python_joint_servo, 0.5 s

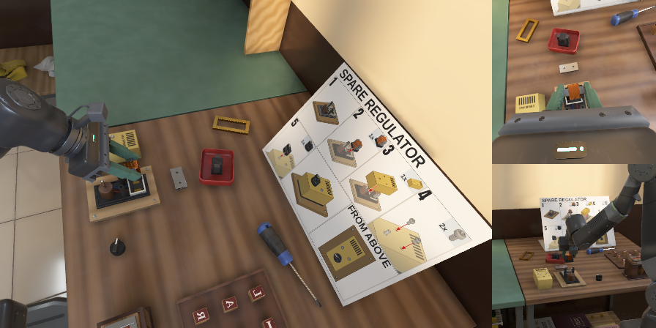R joints 42 22 113 -61 33 -81, 312 -410 845, -2 -62 -78, -100 3 1, 38. Torso joints 274. Camera -70 -470 1363, 52 -27 -81, -30 -95 12
arm.servo_j([0.729, 0.383, 1.979, -1.060, 0.580, -1.413])
arm.gripper.move(0.038)
torso.move(0.274)

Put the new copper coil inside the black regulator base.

arm.servo_j([0.744, 0.463, 2.033, -1.267, 0.513, -1.184])
arm.gripper.move(0.000)
